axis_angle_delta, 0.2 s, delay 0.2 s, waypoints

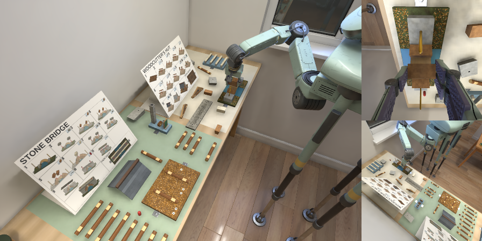R 615 14 106, 11 -36 -93, 96 29 0, 47. Base. Camera 102 983 887, 48 -50 -72, -72 -69 0

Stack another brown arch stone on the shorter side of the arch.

position: 0.0 0.0 -0.3; gripper: 3.8
base: 0.0 0.0 0.0
